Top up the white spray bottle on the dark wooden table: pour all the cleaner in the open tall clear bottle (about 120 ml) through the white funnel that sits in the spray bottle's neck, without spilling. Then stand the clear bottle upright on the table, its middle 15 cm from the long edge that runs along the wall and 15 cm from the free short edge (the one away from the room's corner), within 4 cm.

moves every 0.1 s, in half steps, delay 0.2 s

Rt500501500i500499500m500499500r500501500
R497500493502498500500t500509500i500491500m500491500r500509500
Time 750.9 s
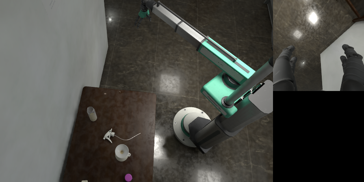C564 R535862599500600500422500438126t518426647i518574647m482574647r482426647e553800581

R493500484503498503500t500512500i500488500m500488500r500512500
R489500467507496508500t500511500i500489500m500489500r500511500
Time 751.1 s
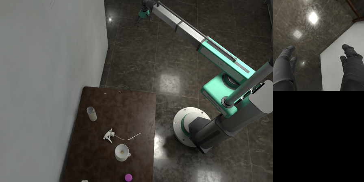C564 R535862598500600501422501437125t518429647i518570647m482570647r482430647e553800580

R484498452510492510500t500507499i500491499m500491499r500509499
R477496434516488514500t500506500i500496500m500496500r500504500
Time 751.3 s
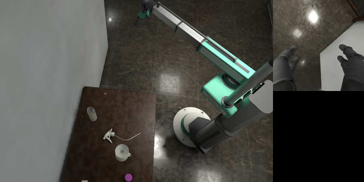C564 R533862595498600503423500436108t518438647i518562647m482562647r482438647e553800576

R470494420519486516500t500501500i500500499m500500499r500500499
R468490407519484518500t500504502i500486501m500486501r500514501
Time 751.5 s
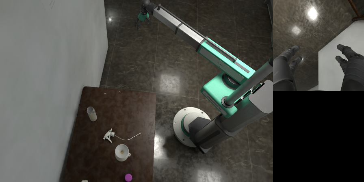C564 R531862588492599509426500433099t518442647i518557647m482557647r482443647e554800567

R465488403518482520500t500499500i500499500m500499500r500501500
R465484403518482520500t500506500i500490501m500490501r500510501
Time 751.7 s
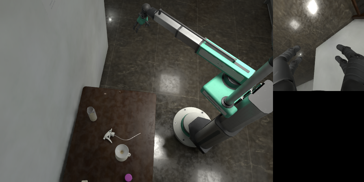C564 R527861578485598515430500429097t518443647i518555647m482555647r482445647e555800554

R465482403516484520500t500500499i500505499m500505499r500495499
R465482403514484521500i500505499m500505499
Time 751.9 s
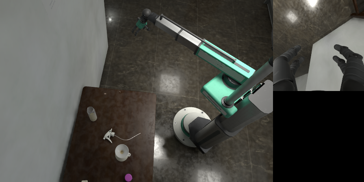C564 R523859568477595521435501424091t518444647i518552647m482552647r482448647e557800540

R465480403514482521500r500494499
R465480403512482519500
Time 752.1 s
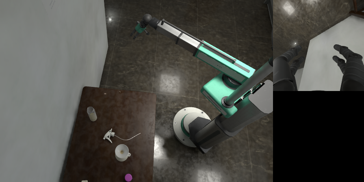C564 R518857557468592524440500420093t518445647i518553647m482553647r482447647e559800529

R465480403511484517500
R465480403509484516500
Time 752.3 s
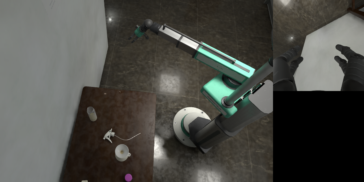C564 R514854546460588527445500416096t518444647i518556646m482556646r482444646e561801518

R467478403509484516500
R467478403507484516500
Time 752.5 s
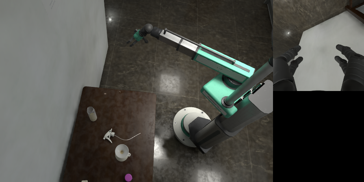C564 R510852536453584527450501413096t518444647i518556646m482556646r482444646e561801508

R467480403505482515500
R467482403503482513500
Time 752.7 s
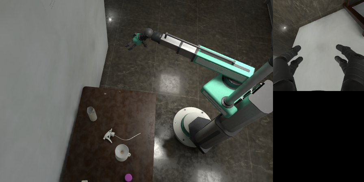C564 R506850525447580527456501410096t518444647i518556646m482556646r482444646e562800498

R468484401503484513500
R468486401504484511500
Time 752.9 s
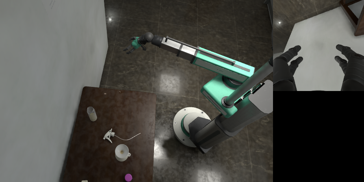C564 R503848514441577524462500408096t518444647i518556646m482556646r482444646e562800490

R469486404504482511500
R469488404502482509500
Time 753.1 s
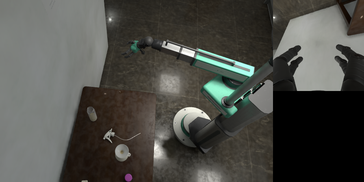C564 R499846503437574522467500405097t518444647i518556646m482556646r482444646e562800482

R470488402502482509500
R468490399500482508500
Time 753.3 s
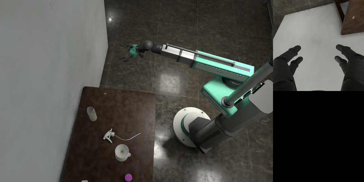C564 R495844492433572519474500404097t518444647i518556646m482556646r482444646e561800474

R468490401500484508500
R468492401501484506500
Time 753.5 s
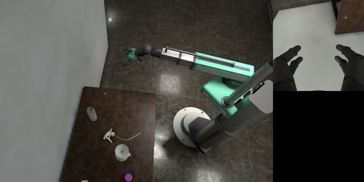C564 R491843478429569513482500402097t518444647i518556646m482556646r482444646e559800467

R470494402499482504500
R470496402499482504500
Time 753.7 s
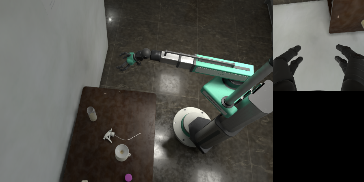C564 R488842470427568511486500401097t518444647i518556646m482556646r482444646e557800460

R470496402499482504500
R470496400499482504500
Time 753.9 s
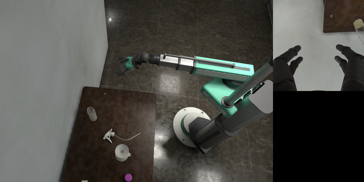C564 R485842459426567506493500400097t518444647i518556646m482556646r482444646e555800453

R470496400499482504500
R470498400500484502500
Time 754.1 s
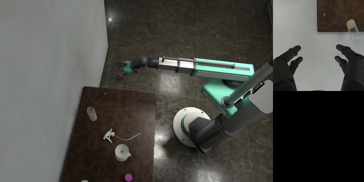C564 R481841448425566501499500400097t518444647i518556646m482556646r482444646e552800446

R470498402500484502500
R470498402500482502500
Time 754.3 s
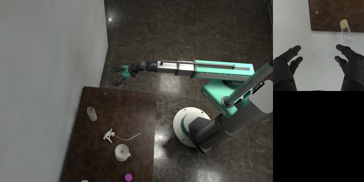C564 R478841436425566496505500400097t518444647i518556646m482556646r482444646e549800439

R472498400500482502500
R472498402500482502500
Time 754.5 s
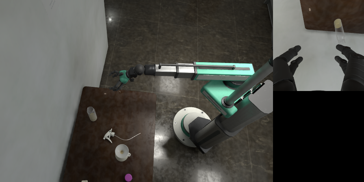C564 R474840425425565491512500401097t518444647i518556646m482556646r482444646e545800432

R471498404498482502500
R474500413498484502500
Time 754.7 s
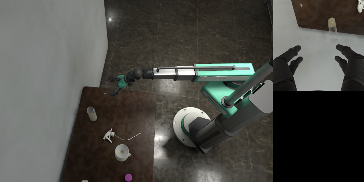C564 R471840414425565487518501402097t518444647i518556646m482556646r482444646e542800425

R479500426500488500500
R485498444500490500500
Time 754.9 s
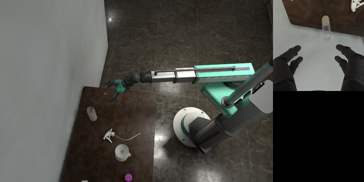C564 R468840404426565482524500403097t518444647i518556646m482556646r482444646e539801419

R490498461
R494500480500496500500
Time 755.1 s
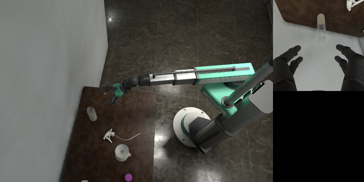C564 R466840396427565479528500404097t518444647i518556646m482556646r482444646e536800414

R497500493
hold
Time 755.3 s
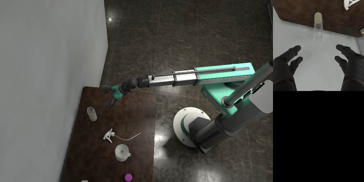C564 R466840395427565478529500404097t518444647i518556646m482556646r482444646e535800412

hold
hold
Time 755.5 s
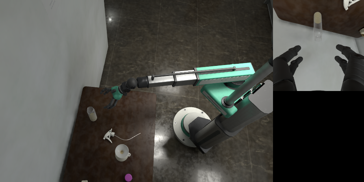C564 R466840395427565478530500404097t518444647i518556646m482556646r482444646e535800412

R500506500e502508502
R500516500e500518502
R500528500e500530502
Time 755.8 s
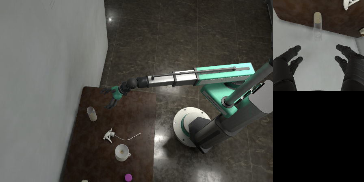C564 R466840395427565478530500404097t518444647i518556646m482556646r482444646e535801412

R500538500e500536502
R500548500e496542499
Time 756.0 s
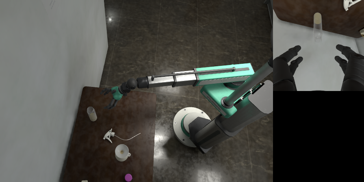C564 R466843395427565478530500404097t518444647i518556646m482556646r482444646e535804412

R500556500e494544499
R500554500e494544499
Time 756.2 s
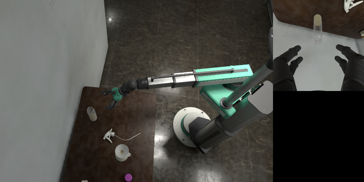C564 R466848395427565478530500404097t518444647i518556646m482556646r482444646e535808412

R500550500e498544500
R500550500e498544500
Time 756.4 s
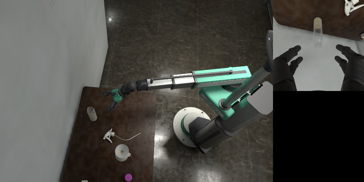C564 R466854395428566478529500404097t518444647i518556646m482556646r482444646e534813412

R500548500e500544502
R500548500e500542502
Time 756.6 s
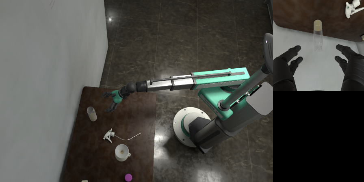C564 R466859395428566478529500404097t518444647i518556646m482556646r482444646e534818412

R500550500e498542500
R500550500e498544500
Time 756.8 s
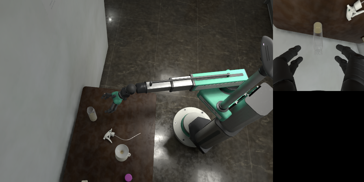C564 R466864395428566478530500404097t518444647i518556646m482556646r482444646e535823412

R500548500e500544500
R500550500e500544502
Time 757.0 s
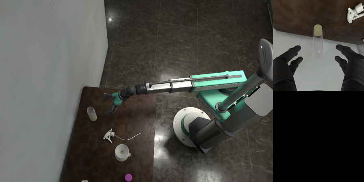C564 R466869395428566478529500404097t518444647i518556646m482556646r482444646e535828412

R500550500e498544502
R500550500e498542500
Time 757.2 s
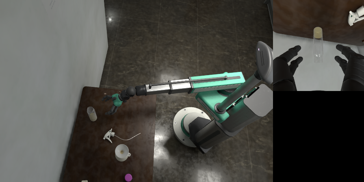C564 R466874395428566478530500404097t518444647i518556646m482556646r482444646e535833412

R500550500e498544500
R500550500e498544500
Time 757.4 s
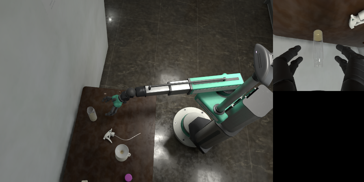C564 R466879395428566478529500404097t518444647i518556646m482556646r482444646e535838412

R500546500e500544502
R500538500e503544503
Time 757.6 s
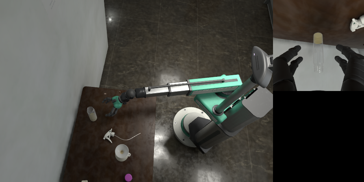C564 R466884395428566478529500404097t518444647i518556646m482556646r482444646e534843412

R500528500e503534503
R500516500e502518502
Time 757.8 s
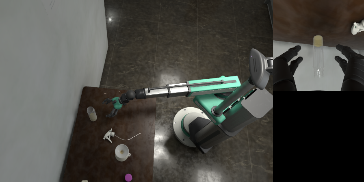C564 R466888395427565478530500404097t518444647i518556646m482556646r482444646e535848412

hold
hold
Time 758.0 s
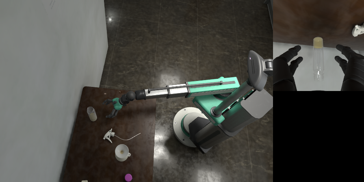C564 R466890395427565478530500404097t518444647i518556646m482556646r482444646e535851412

hold
hold
R488500498
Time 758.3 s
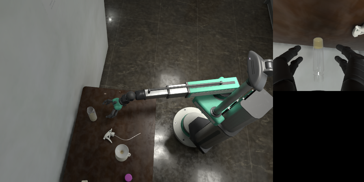C564 R466890395427565478530500404097t518444647i518556646m482556646r482444646e535850412

R475502493
R456504487500500498500
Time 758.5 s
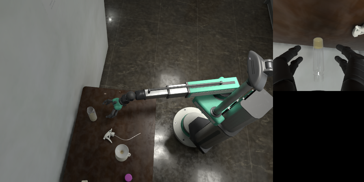C564 R465890395427565478529500404097t518444647i518556646m482556646r482444646e534850412

R440504483t500506500i500495500m500495500r500505500
R431504479500502498500t500507500i500489500m500489500
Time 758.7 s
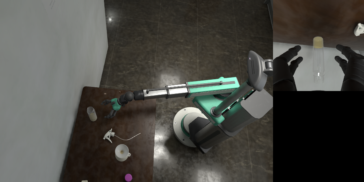C564 R460891393428565478529500404097t518444647i518556646m482556646r482444646e529850411

R429504479500502498500t500505500i500494500m500494500r500506500
R437504480500500498500i500494500m500494500r500506500
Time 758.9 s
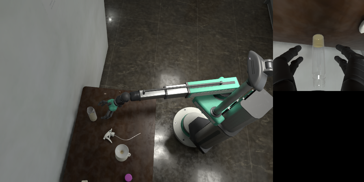C564 R453891391428566478529500404087t518449647i518552646m482552646r482447646e522850409

R448504483500500498500r500506500
R458502487500500498500t500501500
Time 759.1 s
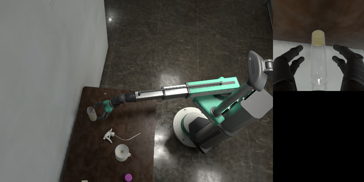C564 R445892389429567479529500404082t518450647i518548646m482548646r482451646e514850407

R467502491t500503500
R479502493t500501500i500498500m500498500r500502500
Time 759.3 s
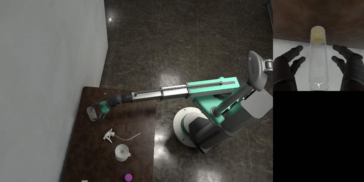C564 R441892387429567479529500404080t518450647i518546646m482546646r482454646e509850405

R487500495t500505500i500492500m500492500r500508500
R492500498t500502500i500500501m500500501r500500501
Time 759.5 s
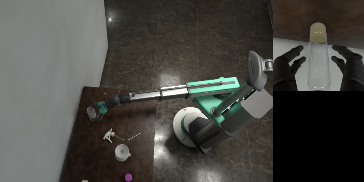C564 R438892387429568479529500404078t518452647i518546646m482546646r482455646e506850404

Rt500504500i500495500m500495500r500505500
hold
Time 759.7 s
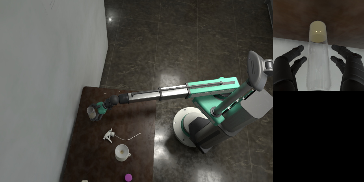C564 R437892386429568479529500404072t518454647i518542647m482542647r482458647e505850404

Rt500505500i500495500m500495500r500505500
Rt500505500i500495500m500495500r500505500
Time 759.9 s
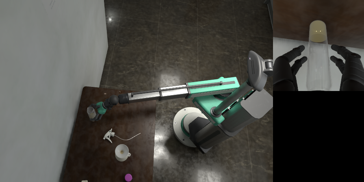C564 R437892386429568479529500404069t518456647i518540647m482540647r482460647e505850404

Rt500505500i500495500m500495500r500505500
Rt500505500i500495500m500495500r500505500
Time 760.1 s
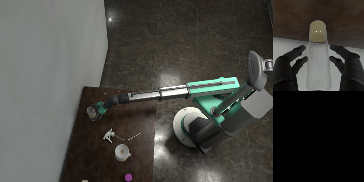C564 R437892386429568479529500404063t518459647i518538647m482538647r482462647e505850404

Rt500505500i500495500m500495500r500505500
Rt500505500i500495500m500495500r500505500
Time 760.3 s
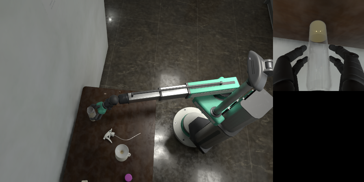C564 R437892386429567479529500404057t518462647i518535647m482535647r482465647e505850404

Rt500505500i500495500m500495500r500505500
Rt500505500i500499500m500495500r500505500
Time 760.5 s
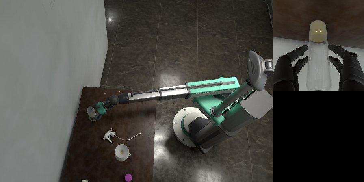C564 R437892386429567479529500404051t518465647i518533647m482532647r482468647e505850404

Rt500500499m500495500r500500499
Rt500504499i500494499m500495499r500505499
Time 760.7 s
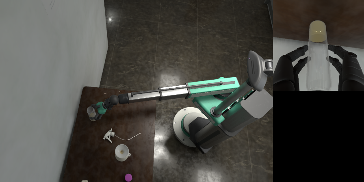C564 R437892387429567479529500404050t518467647i518532647m482530647r482470647e505850404

Rt500511497i500483496m500486496r500515496
Rt500518496i500475493m500477493r500524493
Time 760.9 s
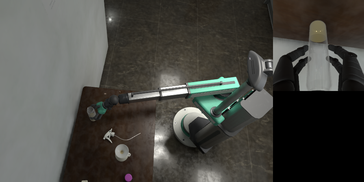C564 R437892386429568479529500404050t518466646i518532647m482529647r482469646e505850404

Rt500519495i500473492m500476492r500525492
hold
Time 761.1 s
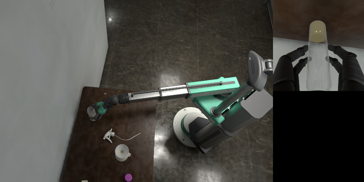C564 R437892387429568479529500404047t518468646i518531646m482527646r482472646e505850404

hold
R500498500
